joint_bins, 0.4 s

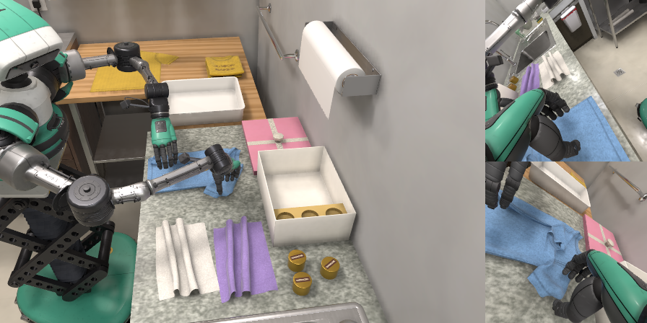R joints 85 40 -75 66 108 -68 -54, 614 -165 49, 0 1 -100, 28 96 1, 47, tips 15 16 124, 21 78 125, 4 78 125, -12 78 122, -27 80 110. L joints 93 32 -85 106 95 -58 -13, 424 -60 87, -1 1 -100, -9 100 1, 52, tips 15 -13 124, 21 -80 125, 4 -80 125, -13 -80 122, -28 -83 109. Torso joints 231. Base. Camera 552 -1064 890, 11 76 -64, 99 -14 0

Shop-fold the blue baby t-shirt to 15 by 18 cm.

117 121 132 114 131 132 111 124 128 128 128 128 128 128 128 128 128 128 128 128 128 128 128 124 112 126 122 123 131 127 139 128 128 128 128 128 128 128 128 128 128 128 128 128 128 128 128 128 128 128
